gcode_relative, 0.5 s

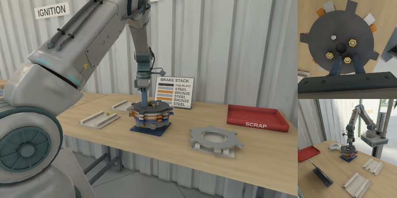R 537 320 133, 0 0 -100, -66 -75 0, 30. Base. Camera 89 -332 370, 57 78 -27, 81 -59 -2

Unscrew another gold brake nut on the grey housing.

G91 G1 X0.3 Y0.1 Z0.1 A0.0 B0.1 C-24.2 S0.0
